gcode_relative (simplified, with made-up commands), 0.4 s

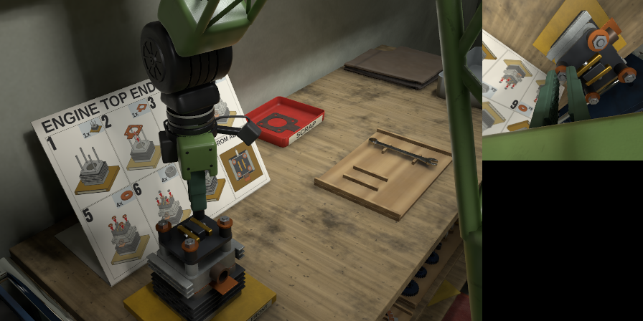R 606 95 170, 0 0 -100, -98 22 0, 13. Base. Camera 66 285 614, 76 -37 -54, -45 -90 -1

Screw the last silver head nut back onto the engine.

G91 G1 X0.0 Y0.0 Z0.0 A-0.1 B0.0 C0.2 S27.9
